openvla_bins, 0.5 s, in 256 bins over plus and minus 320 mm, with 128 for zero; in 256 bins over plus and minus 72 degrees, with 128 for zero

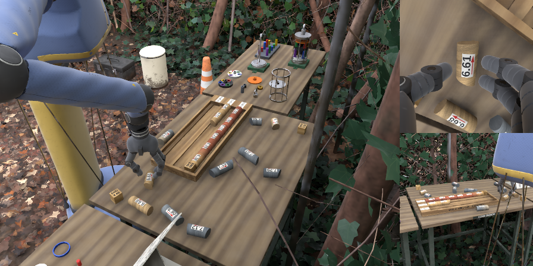R -198 145 1289, 4 79 61, 100 -2 -4, 39, tips 0 -32 176, 15 30 178, -15 30 178. Base. Camera 953, -4 -79 -61

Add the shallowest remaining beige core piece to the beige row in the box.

129 137 135 128 128 128 65 128 128 128 128 128 128 128 128 128 128 128 128
